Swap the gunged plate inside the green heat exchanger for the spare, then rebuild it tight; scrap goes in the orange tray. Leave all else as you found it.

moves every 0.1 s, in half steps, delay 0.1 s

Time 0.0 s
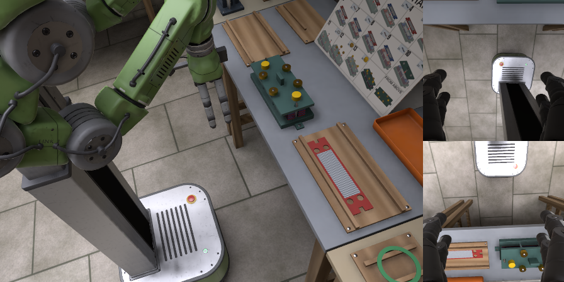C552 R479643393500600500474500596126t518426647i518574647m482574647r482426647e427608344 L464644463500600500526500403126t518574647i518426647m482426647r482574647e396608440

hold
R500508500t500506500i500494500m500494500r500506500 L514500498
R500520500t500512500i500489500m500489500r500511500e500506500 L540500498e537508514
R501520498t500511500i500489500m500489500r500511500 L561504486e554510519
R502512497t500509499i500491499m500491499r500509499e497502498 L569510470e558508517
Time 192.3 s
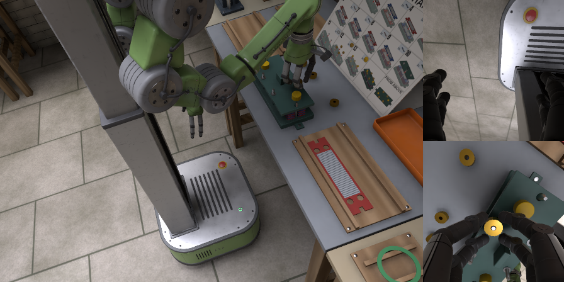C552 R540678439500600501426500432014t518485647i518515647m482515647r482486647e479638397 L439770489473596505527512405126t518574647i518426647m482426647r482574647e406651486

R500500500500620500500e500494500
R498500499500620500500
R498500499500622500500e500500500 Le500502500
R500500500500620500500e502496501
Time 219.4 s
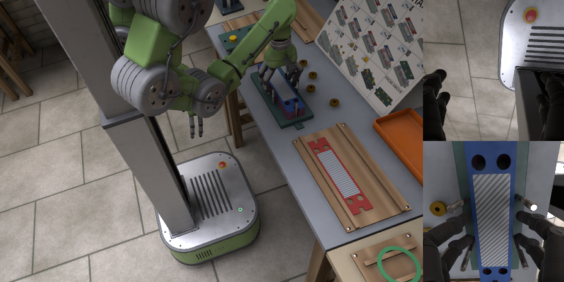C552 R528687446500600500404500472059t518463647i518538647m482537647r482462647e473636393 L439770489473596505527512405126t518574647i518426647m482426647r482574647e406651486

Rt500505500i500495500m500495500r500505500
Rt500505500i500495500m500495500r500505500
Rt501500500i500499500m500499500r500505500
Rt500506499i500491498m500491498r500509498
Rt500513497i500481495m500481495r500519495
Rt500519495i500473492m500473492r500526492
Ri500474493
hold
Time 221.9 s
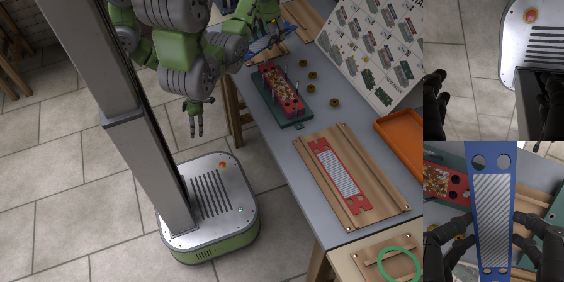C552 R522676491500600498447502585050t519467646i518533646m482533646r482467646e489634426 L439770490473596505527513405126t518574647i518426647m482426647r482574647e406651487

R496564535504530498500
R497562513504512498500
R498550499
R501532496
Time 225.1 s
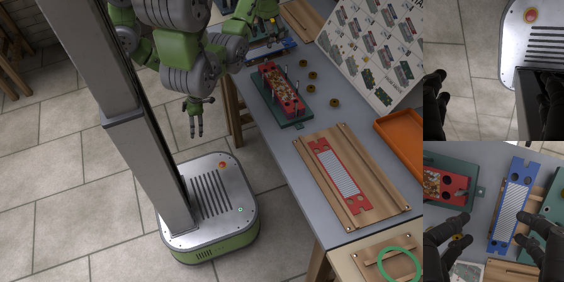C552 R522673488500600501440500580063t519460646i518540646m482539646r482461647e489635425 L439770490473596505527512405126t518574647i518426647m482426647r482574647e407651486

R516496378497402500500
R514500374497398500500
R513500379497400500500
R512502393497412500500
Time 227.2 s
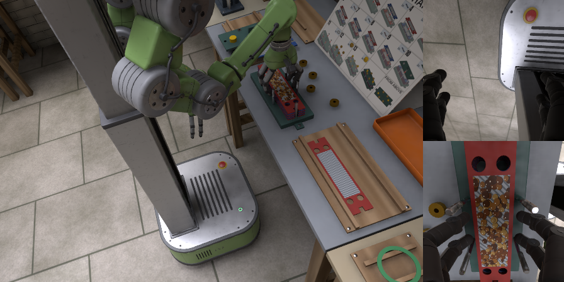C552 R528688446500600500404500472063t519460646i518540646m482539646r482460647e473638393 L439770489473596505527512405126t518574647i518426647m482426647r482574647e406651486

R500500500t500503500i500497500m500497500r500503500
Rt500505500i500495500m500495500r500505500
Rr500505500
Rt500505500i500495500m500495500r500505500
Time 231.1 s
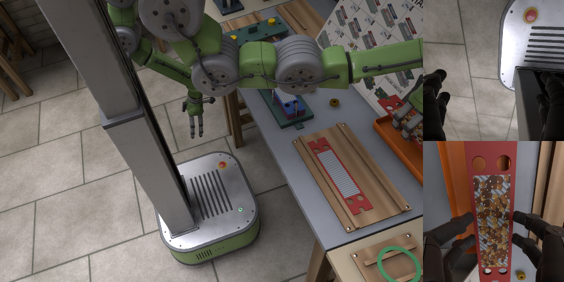C552 R606679380498600501404498472050t519467646i518533646m482533646r482467646e530619387 L439770489473596505527512405126t518574647i518426647m482426647r482574647e406651486

R531528476
R512512491
R503502500
hold
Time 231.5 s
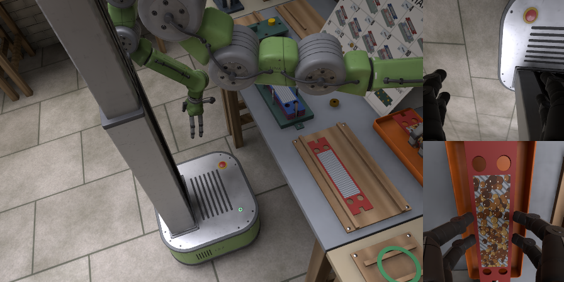C552 R613686374499600500404499472050t519467646i518533646m482533646r482467646e537617383 L439770489473596505527513405126t518574647i518426647m482426647r482574647e406651486

hold
hold
hold
R498496503
R496496505
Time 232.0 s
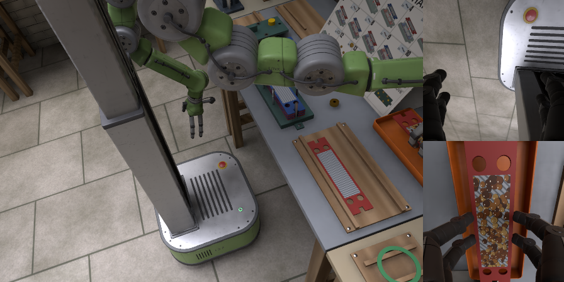C552 R613686374500600500404500472050t519467646i518533646m482533646r482467646e537618384 L439770489473596505527513405126t518574647i518426647m482426647r482574647e406651486

hold
hold
hold
R495506506
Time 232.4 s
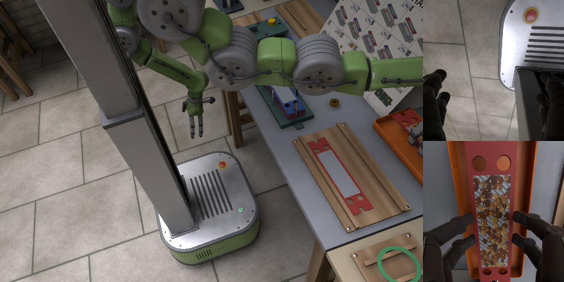C552 R613686374500600500404500472050t519467646i518533646m482533646r482467646e537618384 L439770489473596505527512405126t518574647i518426647m482426647r482574647e406651486

R492516514
R493532512
R495542506
R497540500
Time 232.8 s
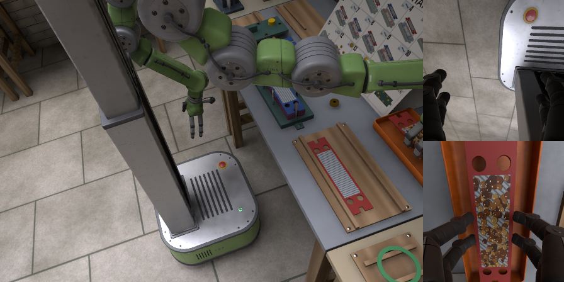C552 R612691376500600500404500472050t519467646i518533646m482533646r482467646e536620385 L439770489473596505527512405126t518574647i518426647m482426647r482574647e406651486

R498528499t500513497i500481495m500480495r500519495
R498512499t500504499i500493499m500493499r500507499
Rt500499500i500501500m500501500r500499500
Rt500499500i500501500m500501500r500499500
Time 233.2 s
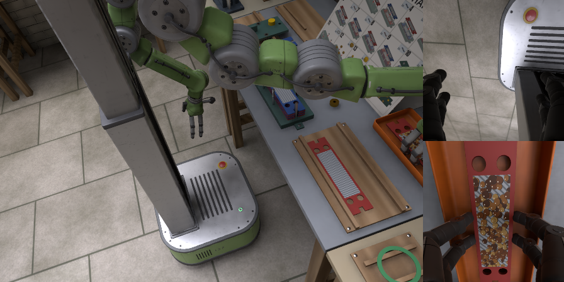C552 R612696376500600500404500472052t519466646i518534647m482534647r482466647e536622385 L439770489473596505527513405126t518574647i518426647m482426647r482574647e406651486

Rt500498500i500502500m500501500r500498500
Rt500498500i500502500m500502500r500498500
Ri500502500
Ri500502500m500502500r500497500
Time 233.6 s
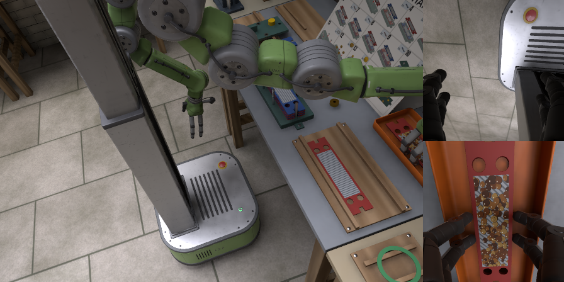C552 R612696376500600500404500472056t519463646i518535647m482535647r482465647e536622385 L439770489473596505527512405126t518574647i518426647m482426647r482574647e406651486

Ri500503500
Rm500503500r500496500
hold
Ri500503500r500495500
Ri500504500m500503500
Rm500504500r500494500
hold
R497498500r500493500
Ri500504500
Ri500505500
Rm500505500r500492500
hold
Rr500491500
R497490500
R497476500i500506500
R497458500t500498500i500509499m500509499r500487499
R496446499i500504500m500504500r500494500
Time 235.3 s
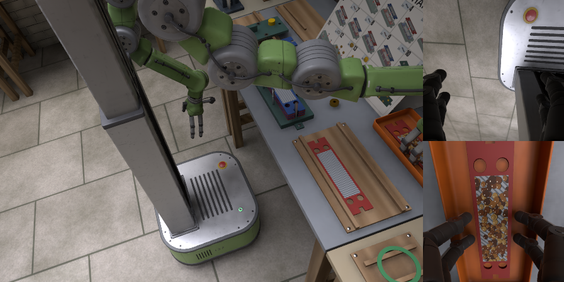C552 R612694376500600500404500472060t519463646i518539647m482539647r482460647e536621385 L439770489473596505527512405126t518574647i518426647m482426647r482574647e406651486

R484452498t500498500i500499500m500501500r500502500
R465470496m500497500r500505500
R436490494r500505500
R410496489
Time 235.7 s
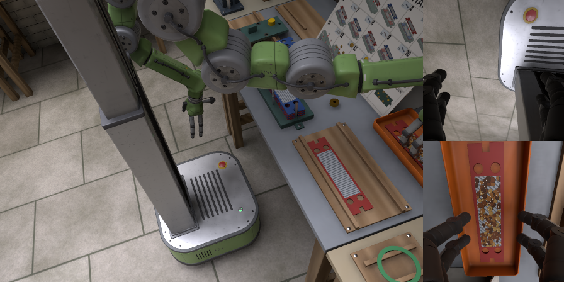C552 R609686376501600500404501472064t519461646i518541646m482542647r482457646e532621385 L439770489473596505527512405126t518574647i518426647m482426647r482574647e406651486

R387498486t500499500
R374500483
R367502483
R367502483
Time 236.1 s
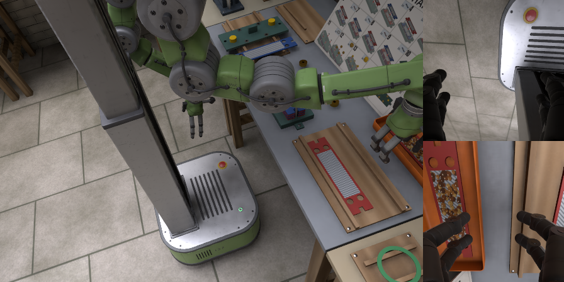C552 R588685373502600500404502472064t519460646i518540646m482540646r482460646e511630385 L439770489473596505527512405126t518574647i518426647m482426647r482574647e406651486

R375500485e392506512
R390500486
R415504490
R442508493
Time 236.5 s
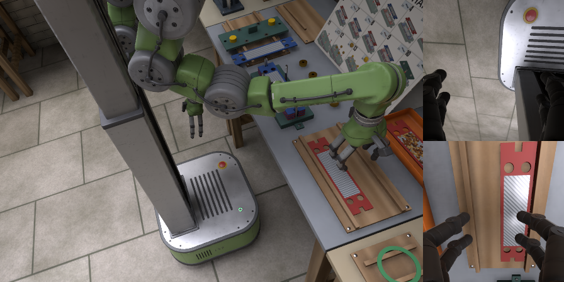C552 R560685369502600500404502472064t519460646i518540646m482540646r482460646e484633389 L439770489473596505527513405126t518574647i518426647m482426647r482574647e407650486

R468506496
hold
hold
hold
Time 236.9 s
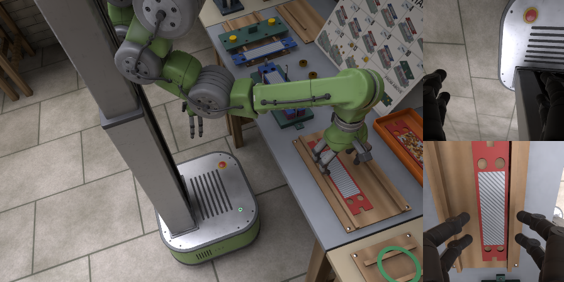C552 R554686368501600500404501472064t519460646i518540646m482540646r482460646e481633389 L439770489473596505527512405126t518574647i518426647m482426647r482574647e407650486

hold
hold
R500502500
hold
hold
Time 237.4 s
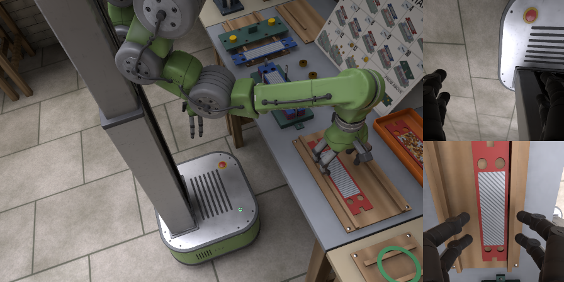C552 R554686368500600500404500472064t519460646i518540646m482540646r482460646e481633389 L439770489473596505527512405126t518574647i518426647m482426647r482574647e407650486

hold
Rt500497501i500503501m500503501r500497501
Rt500481501i500519501m500519501r500481501
Rt500459494i500541494m500542494r500459494
Rt500449484i500553484m500553484r500447484
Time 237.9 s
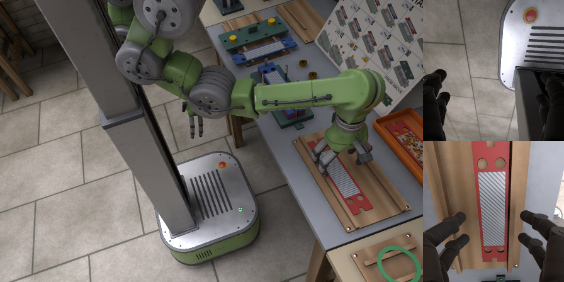C552 R555686368500600500404500472087t519448647i518551648m482551648r482449648e481633389 L439770489473596505527512405126t518574647i518426647m482426647r482574647e407650486

Rt500460481i500543481m500543481r500457481
hold
Rm500510493r500490493
Rt500492493
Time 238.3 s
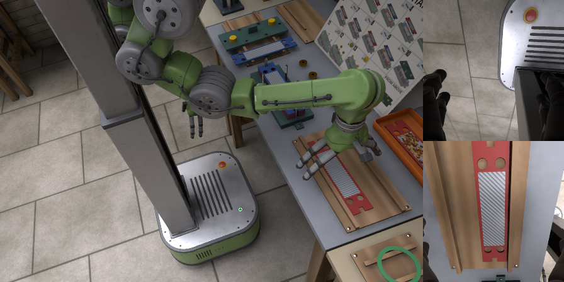C552 R555686368500600500404500472126t519401629i518601630m482601629r482399629e481633389 L439770489473596505527512405126t518574647i518426647m482426647r482574647e407650486

Rt500498498
hold
R500498500500506500500t500506505i500493504m500493504r500507504
R500498500502516501500t500512509i500488508m500487508r500513508
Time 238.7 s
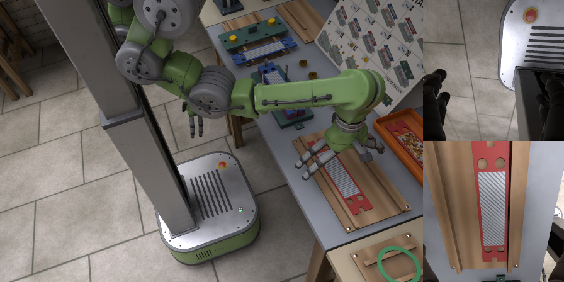C552 R555686368500600500404500472126t519399627i518601630m482602629r482398629e481633389 L439770489473596505527512405126t518574647i518426647m482426647r482574647e407650486

R500500500504538501500t500511509i500487509m500488508r500512508
R501500498506562499500t500508506i500493505m500489507r500511507
R502500497508582499500t500505504i500497502m500497502r500503502
R504500495508594499500t500501501i500496502m500497502r500503502
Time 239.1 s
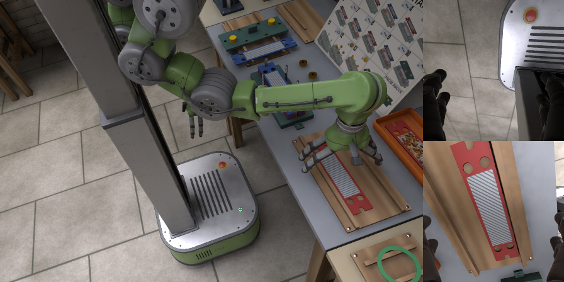C552 R555686368501600503400500505126t519411637i518588638m482588638r482412638e482635389 L439770489473596505527512405126t518574647i518426647m482426647r482574647e407650486

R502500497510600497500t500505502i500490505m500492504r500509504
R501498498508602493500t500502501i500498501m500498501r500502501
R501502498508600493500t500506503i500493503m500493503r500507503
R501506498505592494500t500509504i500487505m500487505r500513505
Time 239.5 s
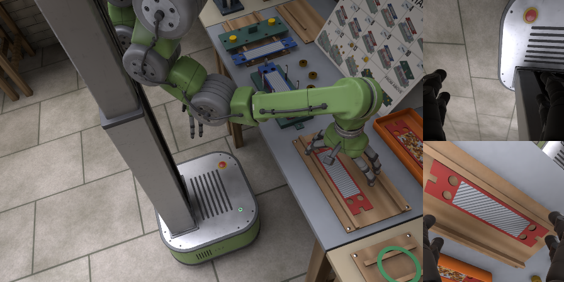C552 R556686368508599507429500570126t519415639i518583641m482583640r482417640e481639389 L439770489473596505527512405126t518574647i518426647m482426647r482574647e407650486

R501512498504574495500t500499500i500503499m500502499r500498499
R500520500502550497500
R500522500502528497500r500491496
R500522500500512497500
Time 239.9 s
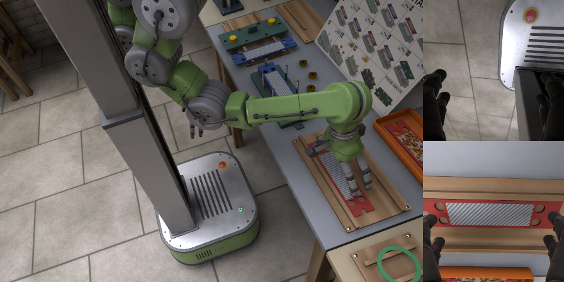C552 R556689367513599505469499595126t519416640i518583641m482583641r482417641e477644390 L439770489473596505527512405126t518574647i518426647m482426647r482574647e407650486

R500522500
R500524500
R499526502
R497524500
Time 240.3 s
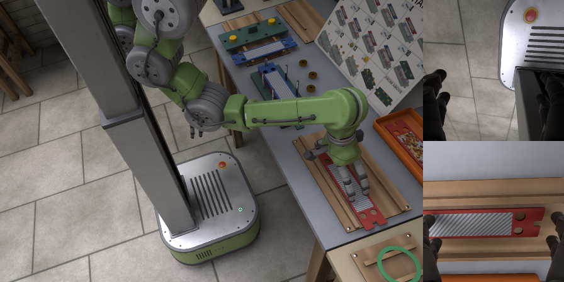C552 R556694367514599504472500596126t519414640i518585640m482585640r482415640e476646390 L439770489473596505527512405126t518574647i518426647m482426647r482574647e407650486

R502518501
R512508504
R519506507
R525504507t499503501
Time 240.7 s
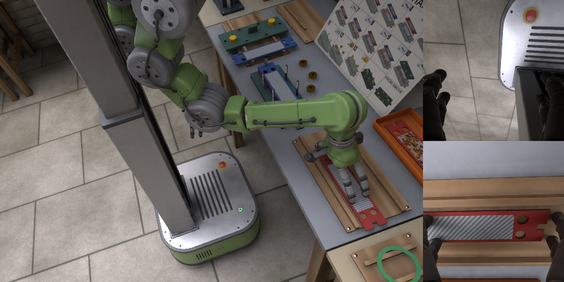C552 R558697368515599503472501596126t519412639i518586640m482585640r482415640e476647390 L439770489473596505527512405126t518574647i518426647m482426647r482574647e407650486

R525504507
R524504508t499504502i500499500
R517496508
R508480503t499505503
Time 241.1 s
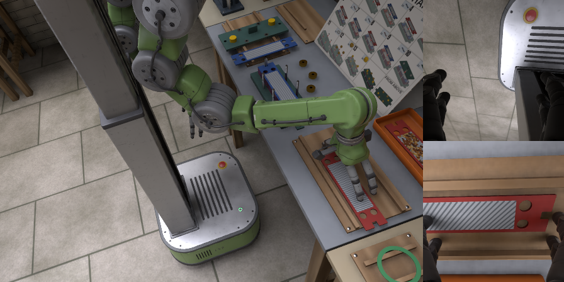C552 R563697369514599503472501596126t519413638i518586639m482585640r482415640e480647389 L439770489473596505527512405126t518574647i518426647m482426647r482574647e407650486

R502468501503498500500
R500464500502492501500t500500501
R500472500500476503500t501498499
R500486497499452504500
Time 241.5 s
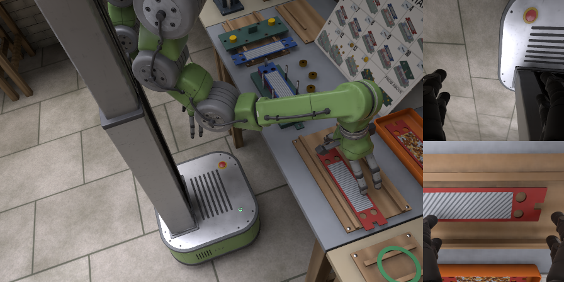C552 R563691369514599505467500595126t518416641i518585640m482585640r482415640e482645389 L439770489473596505527512405126t518574647i518426647m482426647r482574647e407650486

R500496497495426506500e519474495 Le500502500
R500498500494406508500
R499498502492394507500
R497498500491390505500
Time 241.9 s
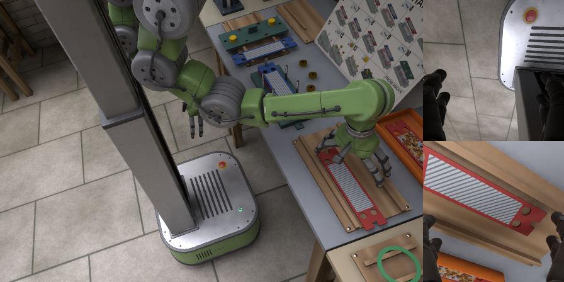C552 R563690369506600507422500562126t519415640i518585640m482585640r482415640e486641387 L439770489473596505527512405126t518574647i518426647m482426647r482574647e407650486

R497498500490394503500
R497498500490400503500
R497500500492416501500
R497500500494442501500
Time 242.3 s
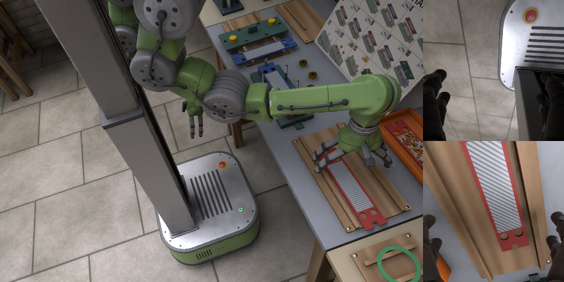C552 R562690369500600502400500492126t519415640i518585640m482585640r482415640e488636387 L439770489473596505527512405126t518574647i518426647m482426647r482574647e407650486

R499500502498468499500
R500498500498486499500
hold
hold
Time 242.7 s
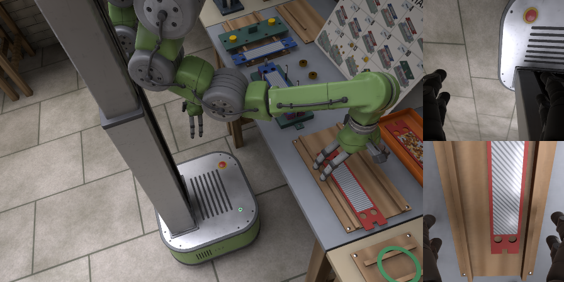C552 R562690369500600500404500471126t519415640i518585640m482585640r482415640e488635388 L439770489473596505527512405126t518574647i518426647m482426647r482574647e407650486

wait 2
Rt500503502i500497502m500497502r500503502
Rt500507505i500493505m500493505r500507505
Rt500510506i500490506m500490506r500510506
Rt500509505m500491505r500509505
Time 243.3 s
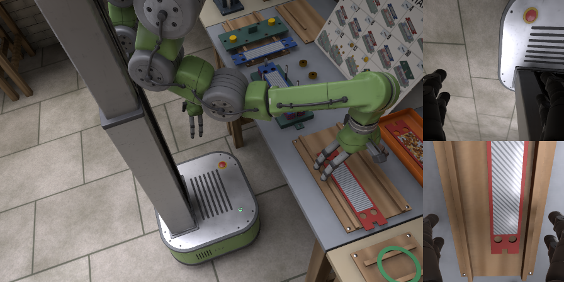C552 R562690369500600500404500471126t519419643i518581643m482581642r482419642e488635388 L439770489473596505527512405126t518574647i518426647m482426647r482574647e407650486

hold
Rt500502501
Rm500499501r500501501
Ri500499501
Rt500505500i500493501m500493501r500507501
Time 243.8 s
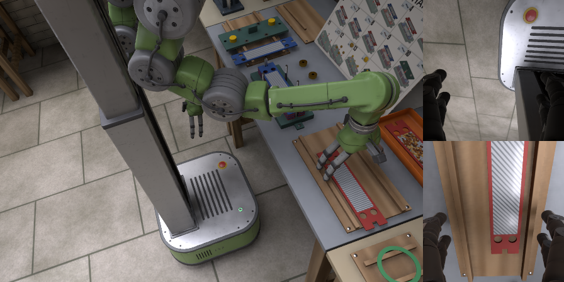C552 R562690369500600500404500471126t519426647i518575646m482574646r482426646e488635388 L439770489473596505527512405126t518574647i518426647m482426647r482574647e407650486

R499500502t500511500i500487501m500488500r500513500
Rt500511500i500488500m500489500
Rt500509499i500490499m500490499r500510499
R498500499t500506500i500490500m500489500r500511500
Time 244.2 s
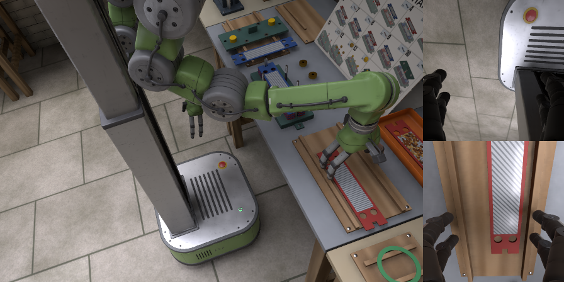C552 R562690369500600500404500471108t519438647i518562647m482562647r482439647e488636388 L439770489473596505527512405126t518574647i518426647m482426647r482574647e407650486

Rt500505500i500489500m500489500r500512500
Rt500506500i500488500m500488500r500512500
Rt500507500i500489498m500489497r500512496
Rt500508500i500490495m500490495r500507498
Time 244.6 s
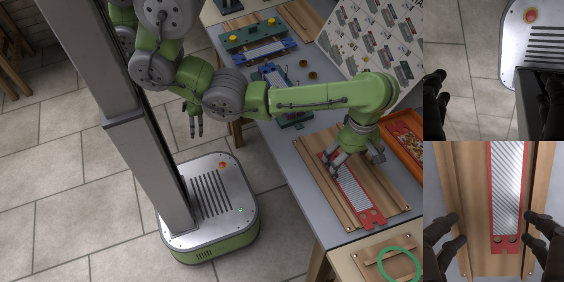C552 R562690369500600500404500471087t519445647i518549647m482548647r482453646e488636388 L439770489473596505527512405126t518574647i518426647m482426647r482574647e407650486

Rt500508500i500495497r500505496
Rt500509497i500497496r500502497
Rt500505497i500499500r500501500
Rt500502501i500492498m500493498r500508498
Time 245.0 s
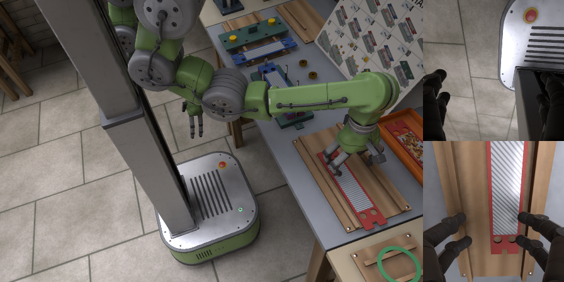C552 R562690369500600500404500471067t519457645i518540642m482540642r482460642e488636388 L439770489473596505527512405126t518574647i518426647m482426647r482574647e407650486

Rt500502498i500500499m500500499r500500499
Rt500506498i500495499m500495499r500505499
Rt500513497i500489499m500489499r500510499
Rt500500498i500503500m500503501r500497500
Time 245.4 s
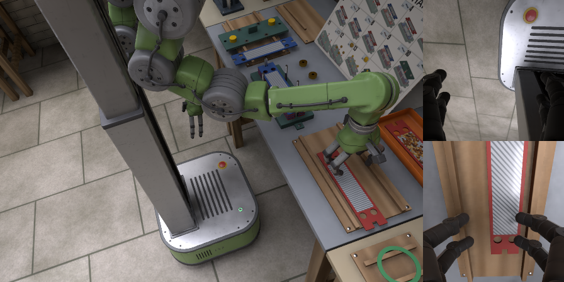C552 R562690369500600500404500471059t519461643i518536641m482536641r482464641e488636388 L439770489473596505527512405126t518574647i518426647m482426647r482574647e407650486

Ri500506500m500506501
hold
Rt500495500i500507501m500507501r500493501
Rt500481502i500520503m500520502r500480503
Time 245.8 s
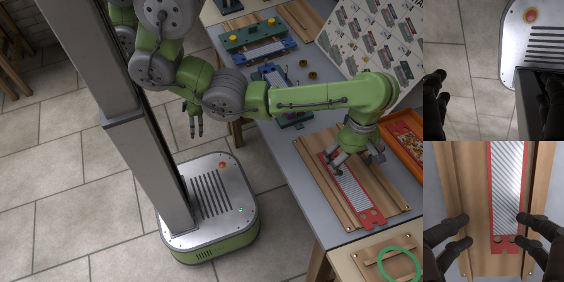C552 R562690369500600500404500471063t519460642i518539641m482539642r482461641e488636388 L439770489473596505527512405126t518574647i518426647m482426647r482574647e407650486

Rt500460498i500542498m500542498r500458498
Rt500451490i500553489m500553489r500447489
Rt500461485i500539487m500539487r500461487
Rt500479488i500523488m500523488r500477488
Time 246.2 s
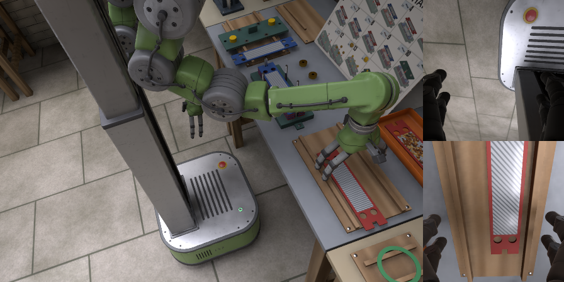C552 R562690369500600500404500471126t519410636i518592636m482592636r482408636e488636388 L439770489473596505527512405126t518574647i518426647m482426647r482574647e407650486

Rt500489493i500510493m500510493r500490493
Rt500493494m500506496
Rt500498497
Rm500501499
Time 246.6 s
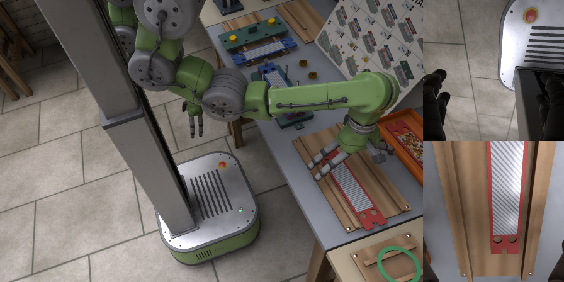C552 R562690369500600500404500471126t519399628i518601629m482602629r482398629e488636388 L439770489473596505527512405126t518574647i518426647m482426647r482574647e407650486

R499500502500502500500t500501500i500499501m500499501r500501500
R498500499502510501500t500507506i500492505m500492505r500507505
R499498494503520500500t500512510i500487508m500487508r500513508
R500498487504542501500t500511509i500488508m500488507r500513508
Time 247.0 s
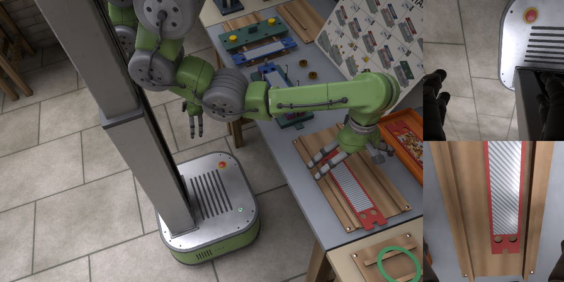C552 R562690369499600501403500476126t519403631i518597632m482598632r482402632e488636388 L439770489473596505527512405126t518574647i518426647m482426647r482574647e407650486

R499498482506566499500i500491506m500490506r500510506
R497500478508586499500t500505504i500496503m500496503r500503502
R494500475510598497500t500501501i500496502r500502502
R495500474508602496500t500506503i500489505m500491505r500510505
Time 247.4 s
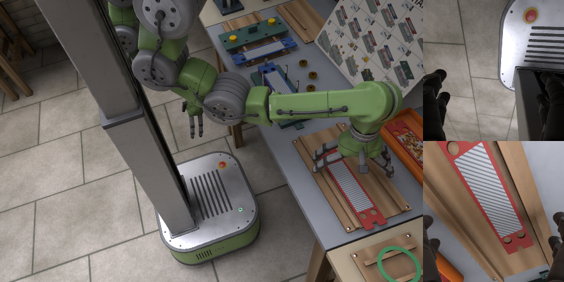C552 R562690365501600506403500526126t519413639i518587639m482587638r482413638e489637386 L439770489473596505527512405126t518574647i518426647m482426647r482574647e407650486

R495498474506602495500t500501500i500499500m500498501r500502501
R495498474505596494500t500501500i500502499
R496500476505590494500
R497500485505570494500
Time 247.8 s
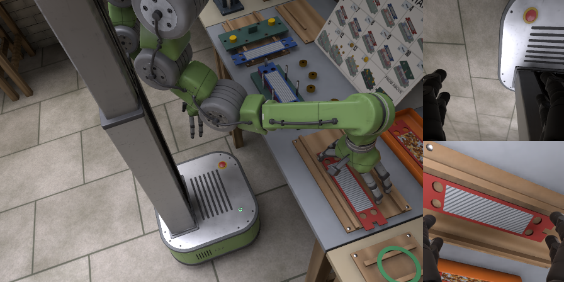C552 R561690359510599506445500583126t519415639i518584640m482584640r482416640e486642386 L439770489473596505527512405126t518574647i518426647m482426647r482574647e407650486

R497500490501546496500
R499506494500524497500
R498514499
R500520500
